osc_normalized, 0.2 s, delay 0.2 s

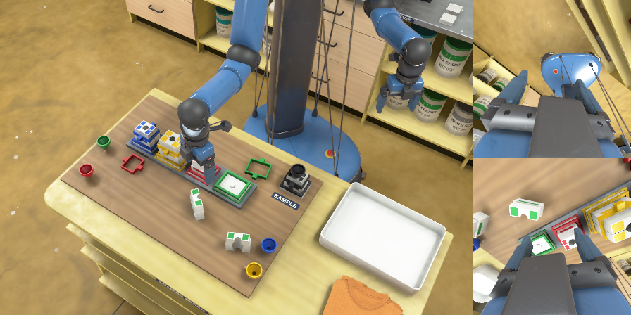R 405 -477 120, 2 0 -100, -92 -38 -2, 85. L 330 171 107, 0 0 -100, -19 -98 0, 94. Base. Camera 1173 -580 1188, -58 16 -80, 27 96 0

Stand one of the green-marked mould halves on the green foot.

[0.129, -0.073, -0.065, 0.008, 0.023, -0.188, -0.82, 0.000, 0.000, 0.000, 0.000, 0.000, 0.000, -1.00, 0.000, 0.000, 0.000]
